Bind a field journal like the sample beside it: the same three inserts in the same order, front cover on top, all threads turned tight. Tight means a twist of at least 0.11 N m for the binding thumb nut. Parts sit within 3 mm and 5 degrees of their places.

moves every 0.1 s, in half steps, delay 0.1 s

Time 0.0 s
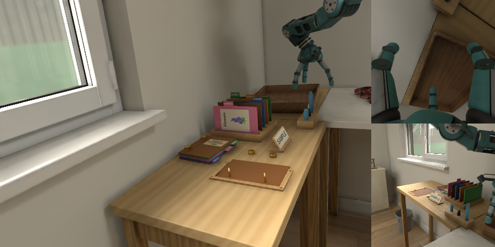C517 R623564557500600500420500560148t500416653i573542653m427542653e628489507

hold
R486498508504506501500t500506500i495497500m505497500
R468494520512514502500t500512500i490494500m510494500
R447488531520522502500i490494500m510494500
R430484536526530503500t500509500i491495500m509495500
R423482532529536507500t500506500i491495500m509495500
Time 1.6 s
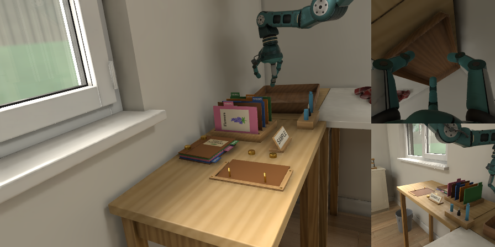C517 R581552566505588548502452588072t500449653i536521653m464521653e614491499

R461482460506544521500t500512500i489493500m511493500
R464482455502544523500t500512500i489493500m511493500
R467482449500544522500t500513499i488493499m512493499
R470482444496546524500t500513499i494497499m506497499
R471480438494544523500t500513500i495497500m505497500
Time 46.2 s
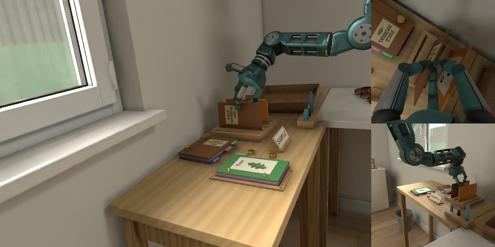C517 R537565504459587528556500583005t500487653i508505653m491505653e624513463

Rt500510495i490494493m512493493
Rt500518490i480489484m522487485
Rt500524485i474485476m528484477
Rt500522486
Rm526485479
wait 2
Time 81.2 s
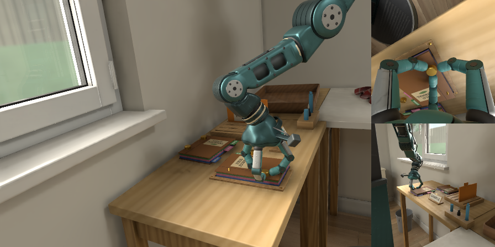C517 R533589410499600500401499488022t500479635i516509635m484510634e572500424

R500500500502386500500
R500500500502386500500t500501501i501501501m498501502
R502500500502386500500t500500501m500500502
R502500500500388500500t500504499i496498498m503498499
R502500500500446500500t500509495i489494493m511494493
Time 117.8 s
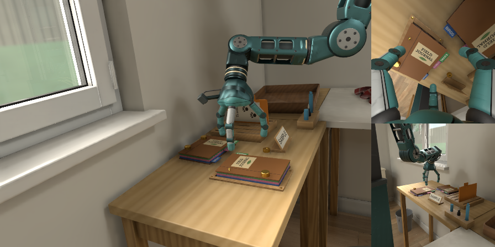C517 R523571439500600500539500592122t500429653i558533653m439535653e597514443

R478486465500442500500t500503499i496498500m503498499
R476484465498444500500t500503499i496498500
R476484465498444500500t500503500i496498500m503498500
R476486465500442500500t500504500i496498500m504497500
R478488465500444500500t500504500i496498500m505497500
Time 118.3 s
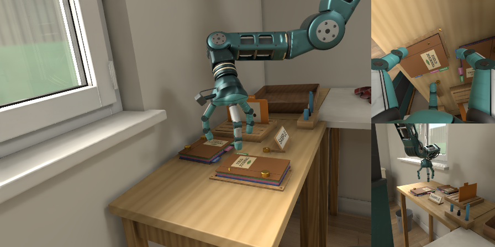C517 R517567429500600500486500599111t500434653i552530653m443533652e582508442

R480498468500450500500t500504500i496498500
R483512472500458500500t500504500i496498500m504497500
R491526484500474500500i496498500m505497500
R497534495t500504500i496498500
R500524502t500504500i496498500m505497500
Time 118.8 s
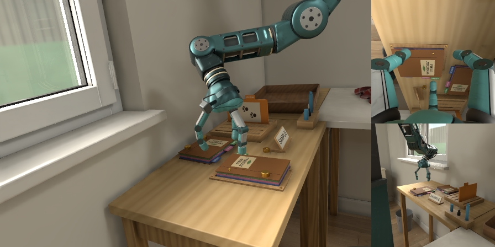C517 R513570423500600500451500587098t500440652i547527652m450529652e570499438

Rt500504500i496498500m505497500
Rt500504500i496498500
Rt500503500i496498500m504497500
Rt500504500i496497500m504497500
R500506500t500505500i496497500m504497500
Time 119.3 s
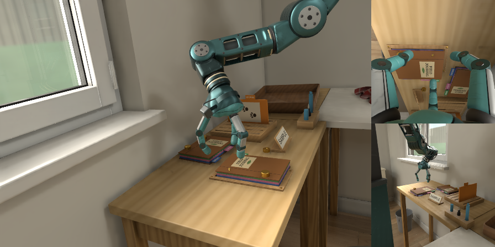C517 R513572423500600500452500588086t500445652i542524652m456525652e569499438

R500520500t500505500i496497500m504498500e500518500
R500536500t500505500i496497500m504498500e500536500
R500544500t500505500i496497500m504498500e500544500
R498538500t500505500i496497500m504498500e500542500
R500526500t500505500i496497500m504498500e502534500
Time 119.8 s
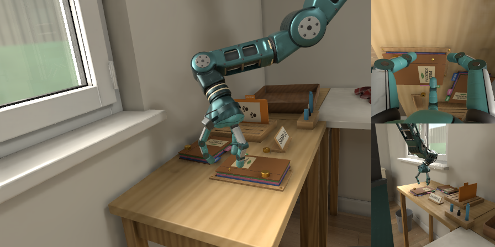C517 R513580423500600500452500588072t500453652i536521653m462522652e569504438

Rt500505500i495497500m504498500
Rt500505500i495497500m504498500
Rt500505500i495497500m504498500
R500500500t500505500i495497500m504498500
Rt500505500i495497500m504498500
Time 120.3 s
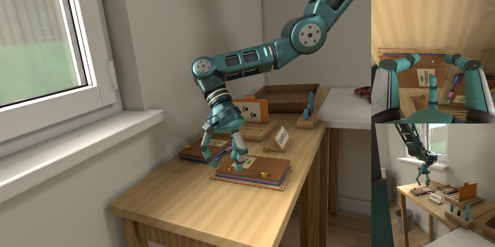C517 R513582423500600500452500588057t500460653i529517653m467519652e569509438

Rt500505500i495497500m504498500
Rt500505500i495497500m504498500
Rt500505500i495497500m504498500
Rt500505500i495497500m504498500
Rt500505500i495497500m504498500
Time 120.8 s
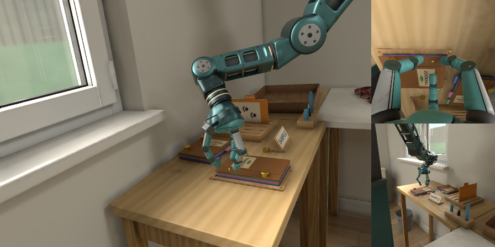C517 R513582423500600500452500588042t500468652i522513653m473516652e569508438

Rt500505500i495497500m504498500
Rt500505500i495497500m504498500
Rt500505500i495497500m504498500
Rt500505500i495497500m504498500
Rt500505500i495497500m504498500
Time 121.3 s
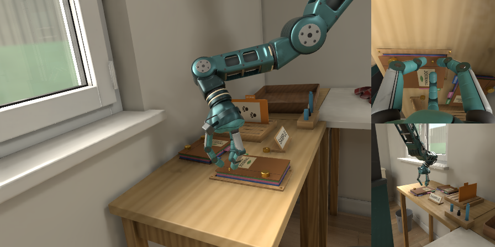C517 R513582423500600500452500588028t500476652i515509653m478513652e569508438

Rt500505500i495497500m504498500
Rt500505500i495497500m504498500
Rt500505500i495497500m504498500
Rt500505500i495497499m504498500
Rt500505500i495497499m504498500
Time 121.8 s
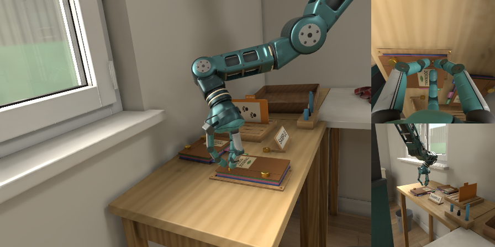C517 R513582423500600500452500588013t500484652i508505653m483510652e569508438

Rt500505500m504497500
Rt500505500m504497500
Rt500505500m505497500
Rt500505500
Rt500495503i507504504m495503503
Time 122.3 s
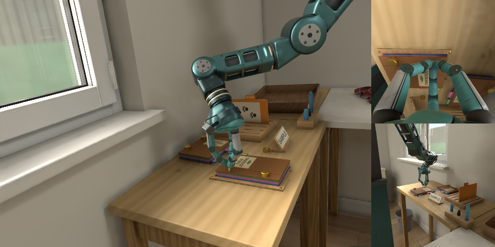C517 R513582423500600500452500588002t500490653i505503653m489506653e569508438

Rt500478506i524514507m479512506
Rt500446505i549528505m460523506
Rt500439499i554531500m448530499
Rt500454495i547527493
Rt500476494i528516492m472516493
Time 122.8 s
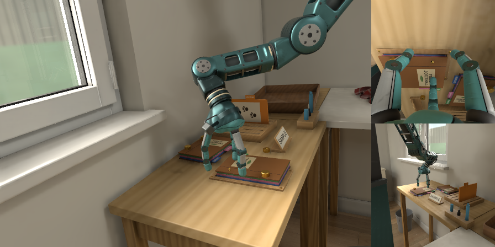C517 R513582423500600500452500588108t500434659i553531659m447530659e569508438

Rt500487496m486508495
Rt500491497
hold
hold
R507498507500512500500t500505500i498499500m501499500
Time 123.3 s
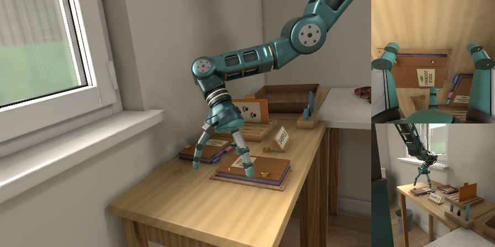C517 R513582423500600500452500588148t500415653i573542652m427542653e569508438

R514498515500522500500t500513500i493496500m506496500
R519498518500530500500t500513500i490494500m510494500
R521496520500532500500t500510500i490494500m509495500
R521496520500532500500t500506500i490494500m509495500
R519496520500532500500t500505500i490494500m509495500
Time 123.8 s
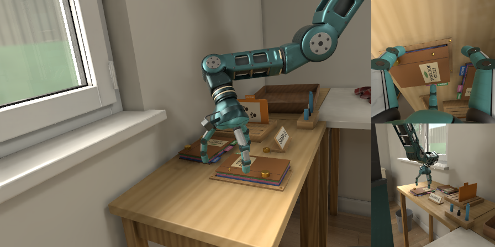C517 R517581427500600500473500596126t500429653i562536653m438536653e577514440

R519498520500532500500t500505500i490494500m509495500
R521498520500532500500t500506500i490494500m509495500
R521498520500532500500t500507500i490494500m509495500
R521498520500532500500t500508500i490494500m509495500
R519496520500532500500t500508499i490494499m509495499
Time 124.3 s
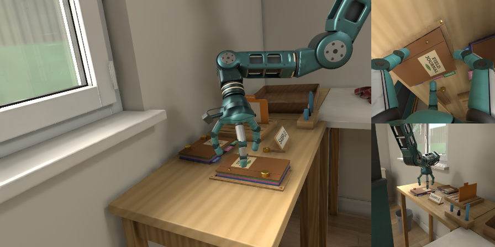C517 R522580432500600500503500600098t500438653i547527653m451529653e587520442

R519496520500532500500t500508500i490494495m510495500
R518498522500532500500t500508500i490494490m510494495
R521498520500532500500t500508500i489494486m510494491
R521496520500532500500t500511497i490494488m510494486
R519496520500532500500t500512493i490495493m510494488
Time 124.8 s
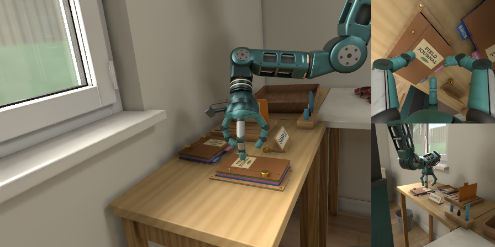C517 R528579438500600499532501595065t500451652i530517641m466520646e597524443

R519498520500532500500t500512489i497498497m510494492
R521498520500532498500t500512487i497498500m508496497
R521496520502532498500t500511490i497498500m503498499
R518496522502532500500t500509495m502499500
R519498520500532500500t500506499m501499500
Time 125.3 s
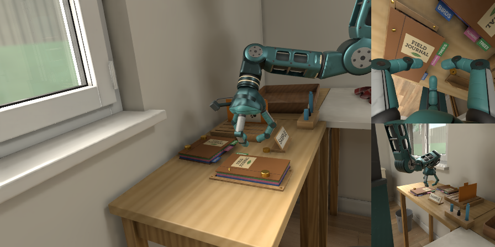C517 R533578443500600500559500581038t500470637i523513637m477513637e606527442

R519498520500532500500t500495504i497498499m504498499
R519496520500532500500t500493502i500500499m501500500
R521498520500532500500t500501499i501500500
R521496520500532500500t500507497
R521496520502532500500
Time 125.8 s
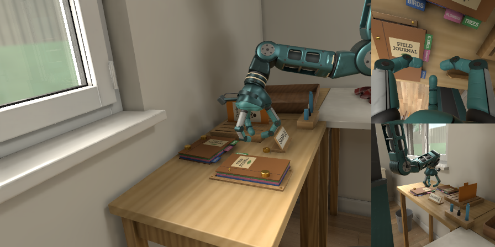C517 R538578449500600499580501560036t500470638i521512636m479512636e614528441

R519496520502532500500t500503499
R519498520500532500500
R521498520500532498500
R519496520500532498500
R519498520500532500500
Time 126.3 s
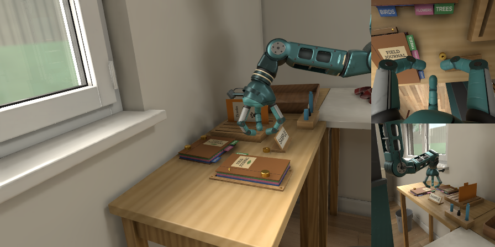C517 R544577454500600499594500533033t500475637i522512636m479512637e621528439

R519500520502532500500
R519510518502528500500
R514522515500522500500
R509534508500514500500
R504534503
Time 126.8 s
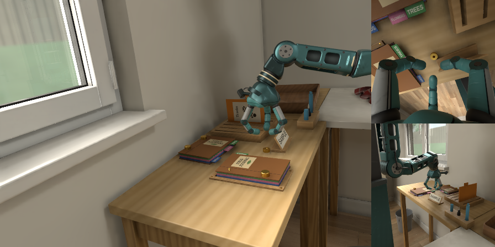C517 R548580459500600499600500509033t500475637i522512636m479512637e626528437

R500522500
hold
hold
R500500500
R500504500m501500500
R500518498500496498500t500501500
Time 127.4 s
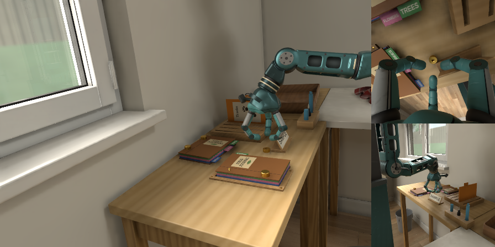C517 R548584459500600500600500508033t500475637i522512636m479512637e627528436

R500534498500494498500
R500540498500494500500
R502536500
R502530500
R500526500
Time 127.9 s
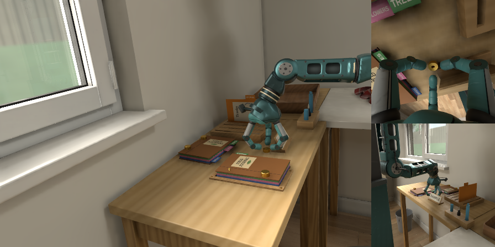C517 R548592458501600500599500512032t500476637i522512636m479512636e627528437

R500516500
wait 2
Rt500502500i498499500m502499500
Rt500504500i496498500m504498500
Rt500504500m504498500
Rt500504500i496498500m504497500
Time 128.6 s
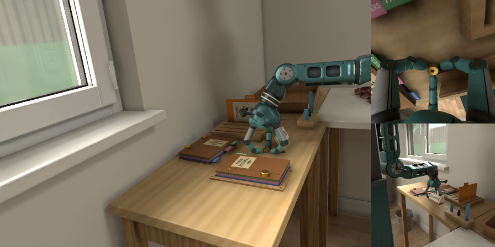C517 R548595458500600500599500512029t500478636i520512636m481511636e627528437

Rt500504500i496498500m504497500
Ri496498500m504497500
Rt500504500i496498500m504497500
Rt500500499i498499499m502499499
Rt500503497i494497496m506497496
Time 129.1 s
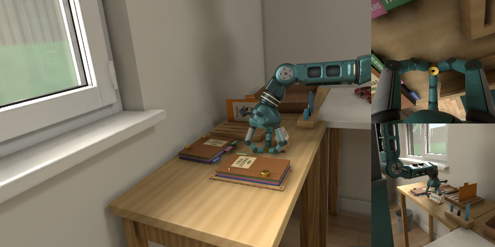C517 R548595458500600500599500512018t500482637i516509637m485508637e627528437

Rt500506495i491494492m509495492
Rt500507495i490494492m510494492
Rt500506496m509495493
Ri492495495
hold
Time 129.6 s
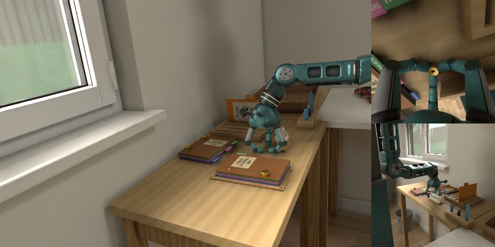C517 R548595458500600500599500512016t500483635i515508635m487508635e627528437

hold
R498478500
R498456500
R500444500
R500440498
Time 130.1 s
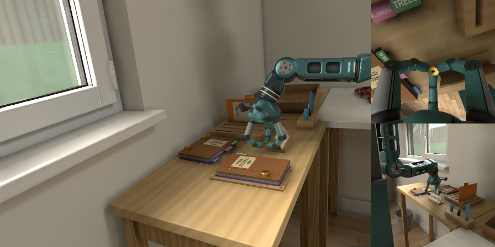C517 R548589458500600500599500512016t500483635i515508635m487508635e627528437

R499440496500498500500
R496440491500496500500
R488444475500492500500
R481448458500486500500
R473456436500478500500
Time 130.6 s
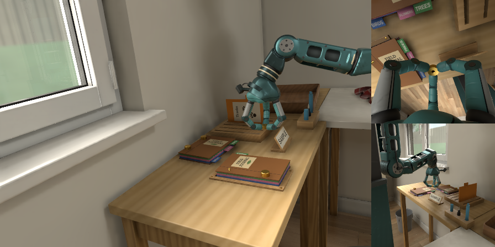C517 R547573455500600500599500516016t500483635i515508635m487508635e626528437

R464462418500474500500
R460470407500470500500
R461480405498468498500
R459490405498468498500
R459498405498470500500
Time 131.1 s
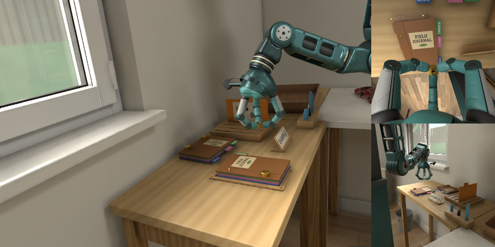C517 R537565432500600501591499541016t500483635i515508635m487508635e617528438

R459508405498470502500
R461516405498468502500
R462526408500470500500
R462534409500470500500
R461542413498472502500
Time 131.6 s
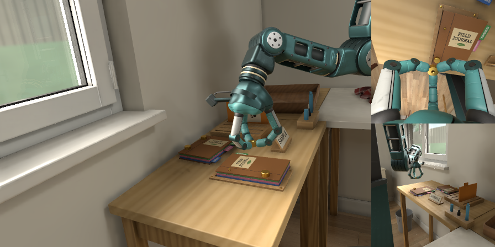C517 R526569407500600501576499565016t500483635i515508635m487508635e604526433

R462548418498474502500
R470552431498478502500
R477554447498482502500
R487560471498490502500
R494560489
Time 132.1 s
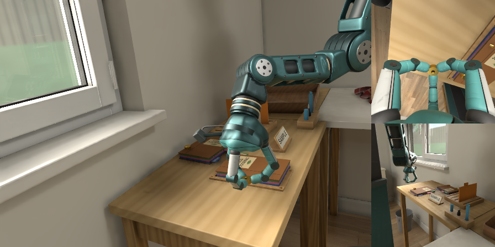C517 R518583388500600501561499579016t500483635i515508635m487508635e591521426

R498550500500500500500
R500536502
R500528502i492494495m508494495
R500522502i492494495m508494495
R500512502i492494495m508494495
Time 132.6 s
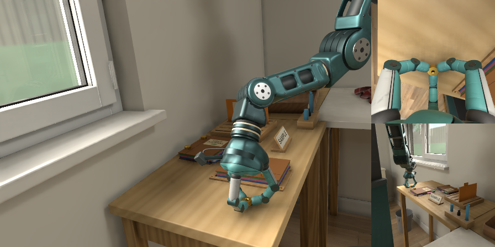C517 R518594388500600501560499580016t500483635i515508635m487508635e588520424

Ri492494494m508494494
Ri492494494m508494494
Ri492494494m508494494
Rt500504498i494495496m506495496
Rt500501499i498498499m502498499
R500498500498500502500t500499500i501500500m499500500
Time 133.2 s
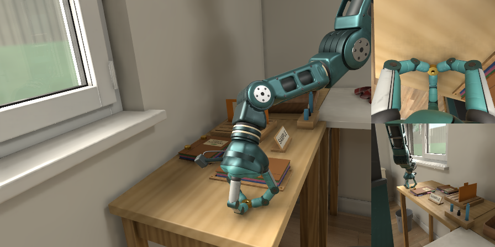C517 R518595388500600501561499580016t500483635i515508635m487508636e588519424

R500488500t500499500
R500474500t500498500i501501500m499501500
R500462500t500498499i502501499m498501499
R502456500t500494501i505503500m494504500
R502456500t500495500
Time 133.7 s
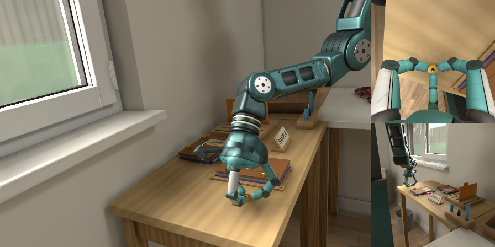C517 R518589388499600499561501580022t500480635i517510635m484509636e590520425

R500462500t500496501
R498478500
hold
R500500500
hold
Ri501500501
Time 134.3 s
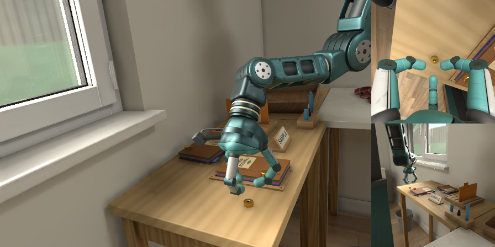C517 R518582388499600500561501580032t500475636i521512636m479512636e591521425

Rt500493506i506504506m494504506
Rt500476516i522513516m478513516
Rt500457517i535520517m465520517
Rt500451509i541524510m459524510
Rt500465501
Rt500481498i520511498m480511498
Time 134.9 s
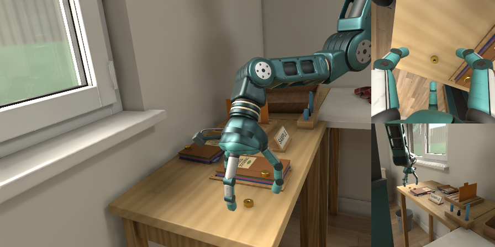C517 R518582388499600500561501580123t500428654i560534655m441534655e591521425

hold
hold
Rt500499500
hold
R500498500502498500500t500506500i497498500m502499500
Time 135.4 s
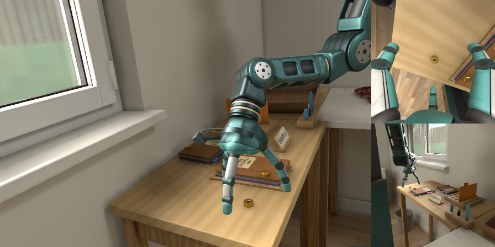C517 R518582388499600499561501580148t500416653i573542652m427542653e591521425

R500494498509494506500t500513500i492496500m507496500
R502490498516490513500i490494500m510494500
R505490497521488516500t500509500i490494500m510494500
R505490497523488517500t500505500i490494500m509495500
R503488496523488519500t500505500i490494500m509495500
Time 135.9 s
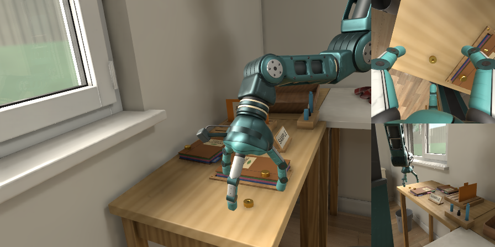C517 R518580388490599512555496584125t500430653i562536653m438536653e593521424

R503488496523486519500t500504500i490494500m509495500
R505488497523486519500t500506500i490494500m509495500
R505488497523488519500t500507500i490494500m509495500
R503488496523488519500t500508500i490494500m510494500
R503490496525486517500t500508500i490494500m510494500
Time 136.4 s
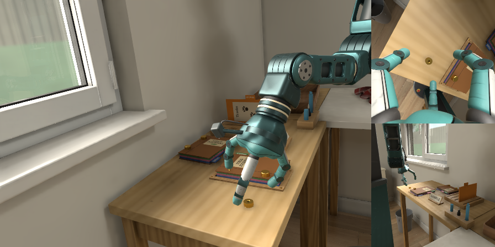C517 R518577387471591530546486588098t500439653i547527653m451528653e598523422

R505490497525486517500t500508500i490494500m510494500
R505490497523486519500t500508500i490494500m510494500
R504490499523486519500t500508500i489494500m511494500
R502490498523488519500t500510500i489494500m511494500
R504490499523488519500t500512500i494496500m511494500
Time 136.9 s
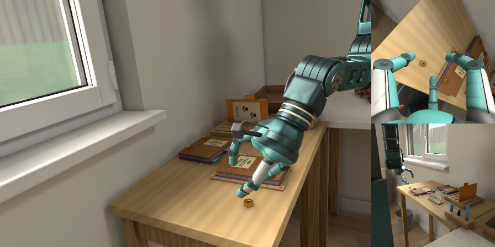C517 R519574387452576544538473589067t500451653i532518653m466519653e603524420

R505490497523486519500t500512500i495497500m505497500
R503490496523486519500t500513500i497498500m504497500
R502492498523488517500t500503499i498499499m503498499
R502504498521488516500t500504498i492496497m508495497
R502518498518490513500t500503500i499499500m501499500
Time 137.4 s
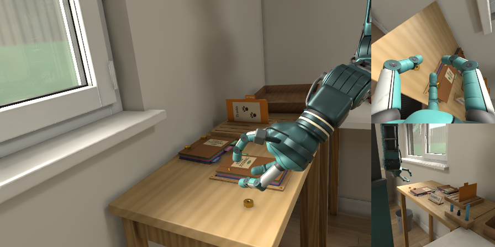C517 R519571387435557551533460586044t500466653i525515652m475514653e607525420

R502530500511494508500
R500534500t500503501
R502524500t500502499i499499499m501499499
Rt500502500i501500500m499501500
hold
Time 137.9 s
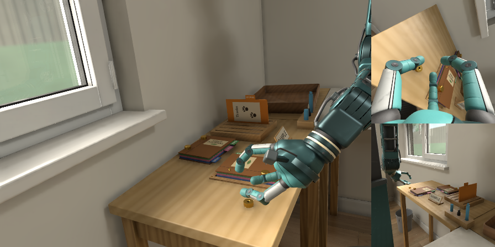C517 R519577387431550552532456584038t500470652i523513652m477513652e607525419

Rt500502501i500500501m500500501
Rt500502499i498499499m503499499
Rt500506498i492495497m508495497
Rt500501500i499500500m501500500
Rt500500501
hold
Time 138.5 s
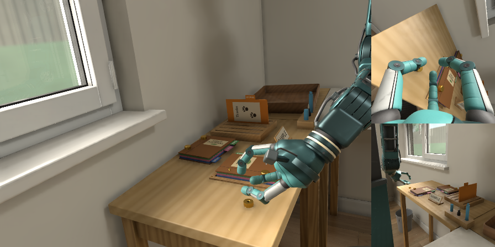C517 R519577387431550552532456584031t500475652i520512651m480511651e608525419

hold
R497514506
R494528511
R493532513
R496530509498502500500
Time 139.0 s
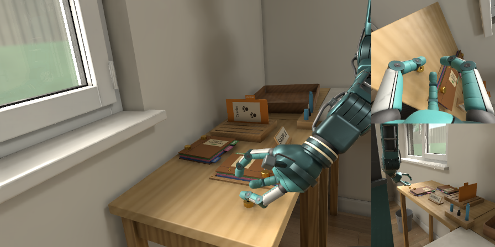C517 R519581388431550552532456584035t500474653i522513652m478513652e607525419

R497528506
R500524502
R500520500
R500518500t500503500i498499500m502499500
R500514500t500504499i497498499m504498499
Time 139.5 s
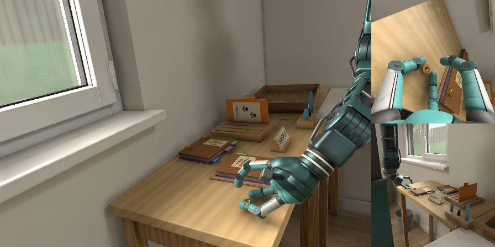C517 R518587389431550553533457584035t500474653i522513652m478513652e605524418

Rt500508497i490494496m510494496
R502502498t500504500i497498500m503498500
Rt500504499i496497499m504497499
Rt500511495i489493494m513492493
Rt500518490i479488486m523487485
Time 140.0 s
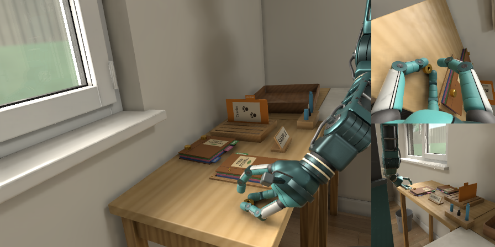C517 R518589389431550552533457584022t500479652i516509651m483510652e605524417

Rt500515492i485491490m519489488
Rt500514494i493496497m517490491
Rt500513495i502501503m516491492
Rt500512495i504502504m515492492
R500500502498500498500t500510496i505503504m512493494
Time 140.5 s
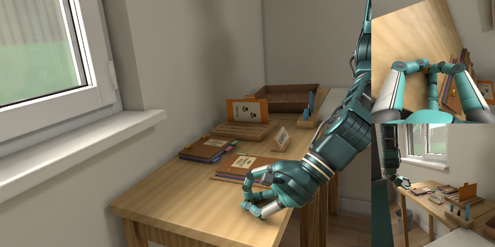C517 R518589389431550552533457584009t500481651i501500643m484509651e605524417

R497498504492500488500t500508497i506504504m510494495
R495494503484500479500t500507497i506504503m508495496
R495492503478500474500t500506498i506503503m507496497
R495492505479500472500t500505498i505503503m506497498
R495492505479500472500
